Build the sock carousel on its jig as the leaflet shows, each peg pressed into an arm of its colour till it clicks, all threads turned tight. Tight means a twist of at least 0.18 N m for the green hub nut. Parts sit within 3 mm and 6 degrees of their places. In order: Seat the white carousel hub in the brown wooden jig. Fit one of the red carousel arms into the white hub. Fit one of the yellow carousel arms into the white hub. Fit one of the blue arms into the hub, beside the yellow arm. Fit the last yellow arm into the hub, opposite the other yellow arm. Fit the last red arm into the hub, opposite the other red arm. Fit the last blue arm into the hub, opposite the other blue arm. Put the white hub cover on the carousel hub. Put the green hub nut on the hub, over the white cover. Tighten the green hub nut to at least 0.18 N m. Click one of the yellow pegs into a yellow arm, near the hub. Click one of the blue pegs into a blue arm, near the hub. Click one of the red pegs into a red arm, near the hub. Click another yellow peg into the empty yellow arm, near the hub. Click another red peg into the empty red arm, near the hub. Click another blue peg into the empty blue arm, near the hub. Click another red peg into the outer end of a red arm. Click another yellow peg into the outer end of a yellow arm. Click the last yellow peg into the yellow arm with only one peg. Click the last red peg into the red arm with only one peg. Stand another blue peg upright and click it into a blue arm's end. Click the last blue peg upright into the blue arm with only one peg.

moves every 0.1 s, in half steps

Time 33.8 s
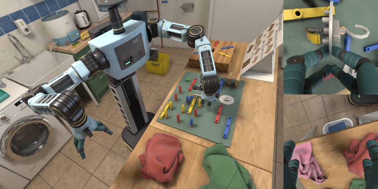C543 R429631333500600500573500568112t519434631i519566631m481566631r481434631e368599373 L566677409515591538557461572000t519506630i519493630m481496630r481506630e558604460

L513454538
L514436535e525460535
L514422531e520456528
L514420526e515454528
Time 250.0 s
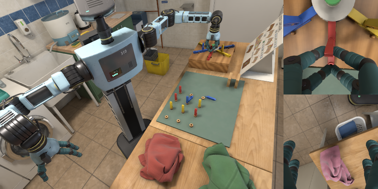C543 R400631314500600500581500559112t519434631i519566631m481566631r481434631e344599361 L601659512497600507586506450005t518508629i519487630m481496630r481505630e530597531

L498518501
L498522501
L499526503500500500500
L502526504
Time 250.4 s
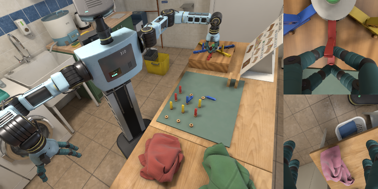C543 R399631314500600500581500559112t519434631i519566631m481566631r481434631e344599361 L601661512498600508586506450005t518508629i519488630m481496630r481505630e530597531

L502522504
Lt500475484i500540470
L502518504
hold
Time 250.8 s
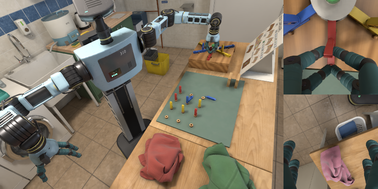C543 R399631314500600500581500559112t519434631i519566631m481566631r481434631e344599361 L601661512498600508586506450004t518508628i519487630m481496630r481505630e530597531

hold
L502520504
L502524504
hold
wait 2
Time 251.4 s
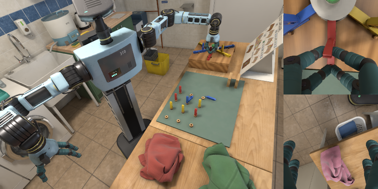C543 R399631314500600500581500559112t519434631i519566631m481566631r481434631e344599361 L601661512499600508586505450004t518507627i519487630m481496630r481505630e530597531

L502510505
L501500506e497506503
L502496504e496506502
L501492502
